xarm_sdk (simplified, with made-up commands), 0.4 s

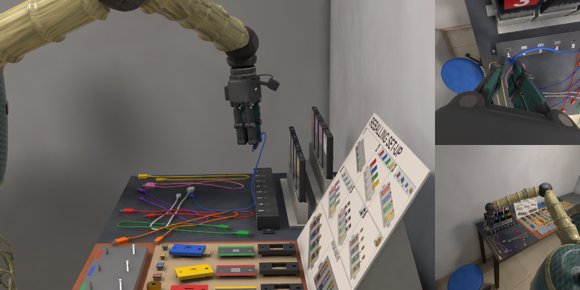R 779 -204 120, 6 -5 -100, -65 -76 -1, 15. Base. Camera 284 -1889 521, 23 94 -23, 97 -24 -3
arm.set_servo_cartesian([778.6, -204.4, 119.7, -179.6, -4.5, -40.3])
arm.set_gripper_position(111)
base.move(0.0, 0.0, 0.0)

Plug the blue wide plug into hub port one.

arm.set_servo_cartesian([773.8, -206.3, 105.7, -179.6, -15.5, -26.2])
arm.set_gripper_position(3)
base.move(0.1, 0.0, 0.0)
